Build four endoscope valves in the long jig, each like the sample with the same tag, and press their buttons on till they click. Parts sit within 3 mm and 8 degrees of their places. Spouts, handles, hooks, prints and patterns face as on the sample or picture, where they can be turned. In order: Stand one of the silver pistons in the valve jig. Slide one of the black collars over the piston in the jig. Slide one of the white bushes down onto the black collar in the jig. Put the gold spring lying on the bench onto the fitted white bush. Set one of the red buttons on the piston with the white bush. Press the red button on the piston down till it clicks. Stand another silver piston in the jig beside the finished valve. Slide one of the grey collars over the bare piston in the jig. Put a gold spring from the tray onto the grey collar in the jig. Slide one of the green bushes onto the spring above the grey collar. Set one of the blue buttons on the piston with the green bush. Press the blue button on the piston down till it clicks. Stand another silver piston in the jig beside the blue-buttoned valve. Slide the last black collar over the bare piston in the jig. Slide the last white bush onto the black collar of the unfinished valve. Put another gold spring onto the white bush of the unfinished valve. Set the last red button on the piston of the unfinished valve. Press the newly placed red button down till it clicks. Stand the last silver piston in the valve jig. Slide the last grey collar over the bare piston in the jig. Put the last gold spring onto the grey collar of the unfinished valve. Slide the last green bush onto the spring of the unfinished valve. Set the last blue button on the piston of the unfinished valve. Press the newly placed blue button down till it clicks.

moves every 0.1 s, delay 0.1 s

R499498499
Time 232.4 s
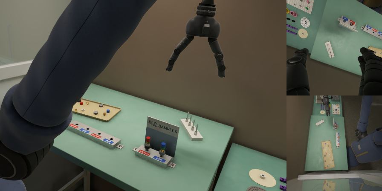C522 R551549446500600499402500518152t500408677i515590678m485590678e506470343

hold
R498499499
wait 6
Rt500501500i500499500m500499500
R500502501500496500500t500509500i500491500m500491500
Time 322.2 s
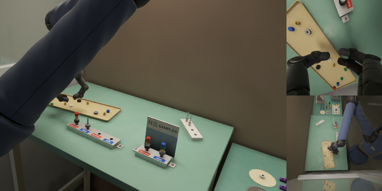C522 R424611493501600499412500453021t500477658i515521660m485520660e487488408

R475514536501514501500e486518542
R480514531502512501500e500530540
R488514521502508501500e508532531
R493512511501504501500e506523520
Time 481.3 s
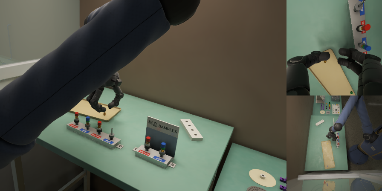C522 R469610474500600498421499438021t500477658i515521660m485521660e510494376

R490518539502511500500
R492517532501509500500
R495515520501506500500
R497513510502503500500
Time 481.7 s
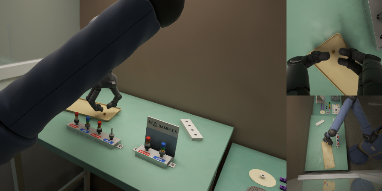C522 R465618488500600498414500450021t500477658i515521660m485521660e507497391

R499506503
R499501500
hold
hold
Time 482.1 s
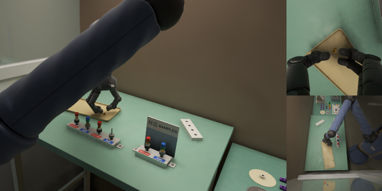C522 R465620490500600500413500450021t500477658i515521660m485521660e508499392

R499502499t500501500
R498505499t500503500i500499500m500499500
R498505499i500498500m500498500
R499502499i500499500
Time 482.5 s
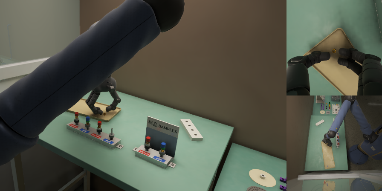C522 R465623490500600500413500450018t500479658i515520660m485520660e508500393

Rt500502499i500498499m500498499
Rt500499500i500499500m500499500
Rt500502499i500498499m500498499
Rt500499501i500501501m500501501
R499499499t500500501i500500501m500500501
R500501499
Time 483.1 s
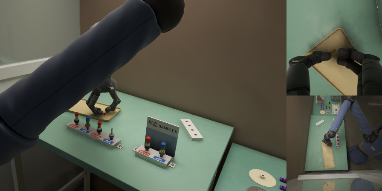C522 R465623490500600500413500450016t500480658i515519660m485519660e509500393

R501504499
R500505499
R499504499e500502503
hold
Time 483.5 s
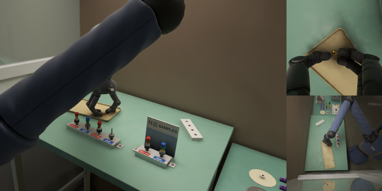C522 R465625490500600500413500450016t500480659i515518660m485518660e509500394

hold
R500502499m500501500
hold
Rt500504500i500496500m500496500
R500500498t500505500
R500498498
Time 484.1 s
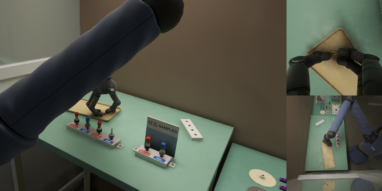C522 R465625490500600500413500450011t500482658i515517660m485516660e508500394

Rt500504500i500496500m500496500
Rt500500499i500499500m500499500
Rm500499500
Rt500500499i500499500m500499500
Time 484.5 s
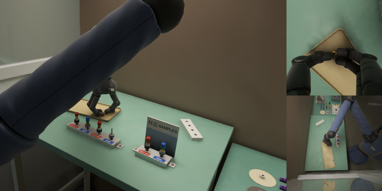C522 R465625489500600500413500450006t500484658i515514660m485513660e509500394

Rt500501500
hold
hold
hold
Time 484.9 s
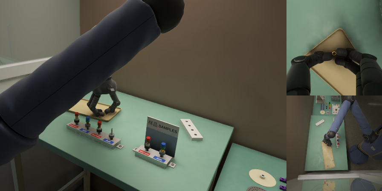C522 R465625489500600500413500450005t500485658i515513660m485513660e509500394

Rt500501500
hold
Ri500499500
Rm500499500
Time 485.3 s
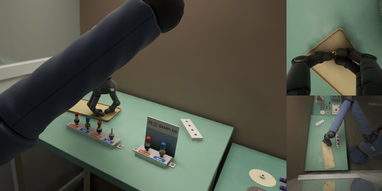C522 R465625489500600500413500450004t500486658i515513660m485513660e509500394

R499497499
R500491499
R500485497
R501480489500498500500t500501500
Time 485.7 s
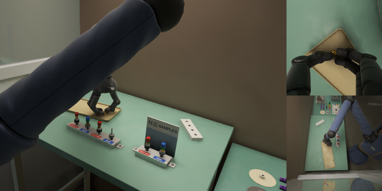C522 R465621489500600500413500450004t500486658i515513660m485512660e508499392

R503478479500495500500
R506477468500491500500
R507477461500489500500i500498500
R508479457499488500500
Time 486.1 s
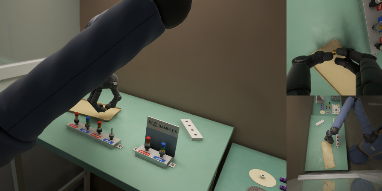C522 R468612477500600501420500440003t500486658i515513660m485512660e512496377

R508480456499488500500i500498499m500499500
R508482455499488499500
R509484454499487499500e502494455
R509490454499487500500e502497454
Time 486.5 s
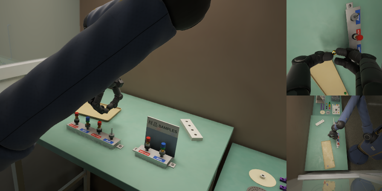C522 R473605457500600501433501426003t500486658i515513660m485511660e514494356

R508495454499487500500
R508499458499488499500
R507501464499490499500
R504505475499493500500
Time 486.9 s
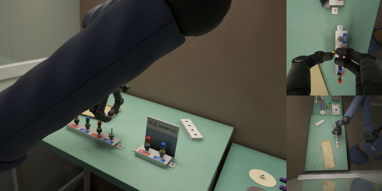C522 R477604439500600501447501415003t500486658i515513660m485511660e516495336

R502506484499496500500
R501504493
hold
hold
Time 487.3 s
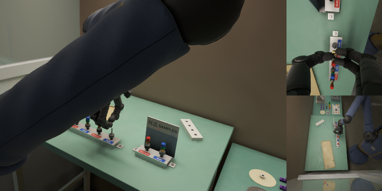C522 R478606435500600500450500413003t500486658i515513660m485511660e517497333

R499498499
hold
R501500497
R504502496
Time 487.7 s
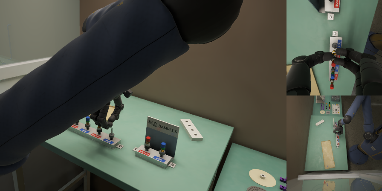C522 R478607435500600500450500413003t500486658i515513660m485511660e517496333

R504503497
R501503498
R499503498
R499502499
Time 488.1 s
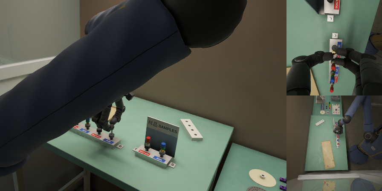C522 R479608434500600500450500413003t500486658i515513660m485511660e518498332

R499501500
R499501500
R499501500
R498501500
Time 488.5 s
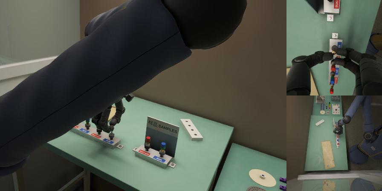C522 R479610434500600500450500413003t500486658i515513660m485511660e518498333

R499501499
R499501499
R499500499
hold
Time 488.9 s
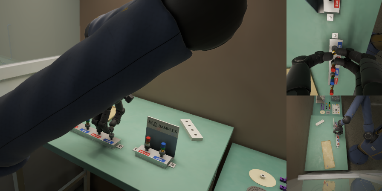C522 R479611434500600500450500413003t500486658i515513660m485511660e518498333

hold
R499503499
R499508499
R499508499
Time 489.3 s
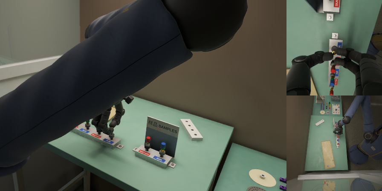C522 R479613434500600500450500413003t500486658i515513660m485511660e519500334

R499506500
R499504500
R499503499
hold
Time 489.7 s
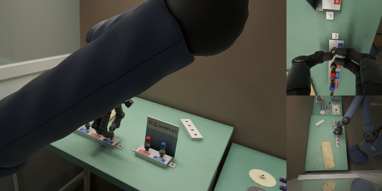C522 R479615435500600500450500413003t500486658i515513660m485511660e520501335

hold
hold
hold
R499499499i500499500
R499500499i500499500
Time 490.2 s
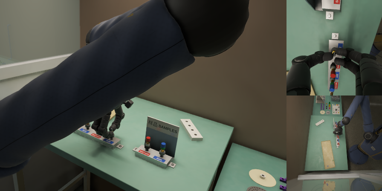C522 R479615434500600500450500413003t500486658i515513660m485511660e520501335

R499499499t500498500i500502500m500502500
R499496499t500497500i500503500m500503500
R499489499t500495500i500505500m500505500
R498481500t500493500i500507500m500509500
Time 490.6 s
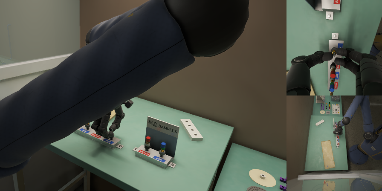C522 R479615434500600500450500413007t500484658i515514660m485513660e520500334

R492475507500505500500
R483474515500511500500
R473481524500517500500
R465490531500521500500e494492542
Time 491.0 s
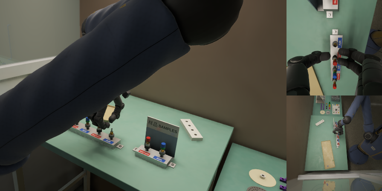C522 R474605439500600500440500420020t500478658i515521660m485521660e516495341

R463495534500523501500e493493548
R462497534500524501500
R462497534501524501500
R462498534501524501500
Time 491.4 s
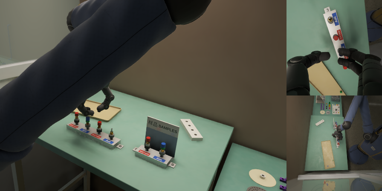C522 R458603454501600499416500446021t500477658i515521660m485521660e510490363

R462499533501524501500
R462501533501524501500
R462504533501524501500
R463507533501524501500
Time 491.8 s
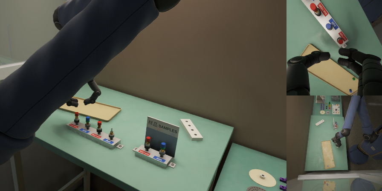C522 R441604469501600499402501480021t500477658i515521660m485521660e501487384

R463509533501523501500
R464510533501523501500
R464511533502523501500
R464511533502524501500
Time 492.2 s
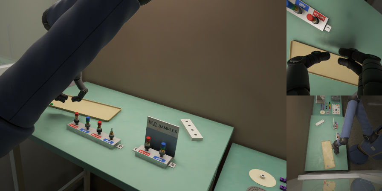C522 R424608484501600499401501515021t500477658i515521660m485521660e488486403

R463511533501524501500
R464512532501522501500
R468512528501520501500e487520539
R474511523501517501500e499530538
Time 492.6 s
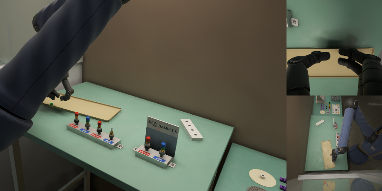C522 R408614498501600499412502548021t500477658i515521660m485521660e477490421

R483512516501512501500e507532531
R490511509501507501500e509527522
R496505503e507517512
R498500500
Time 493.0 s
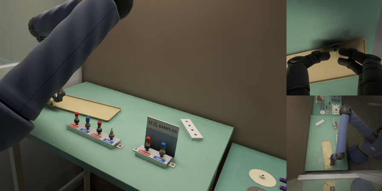C522 R401620504500600499421501562021t500477658i515521660m485521660e478500431

R498498498501500500500
hold
R500499499
hold
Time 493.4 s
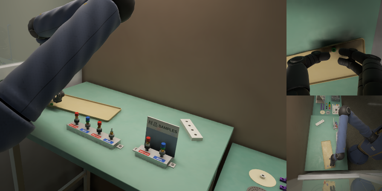C522 R401620504500600500421500562021t500477658i515521660m485521660e479500431

hold
hold
R500499499
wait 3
R499501499
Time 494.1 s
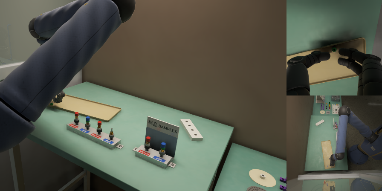C522 R401620504500600500421500562021t500477658i515521660m485521660e479500431

R500504499
R500506499
R500505499
R499503498
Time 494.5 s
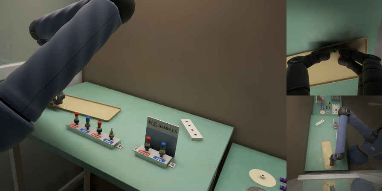C522 R401623504500600500421500562021t500477658i515521660m485521660e479502432

R499502498
hold
hold
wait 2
R498499498t500505500i500496500m500496500
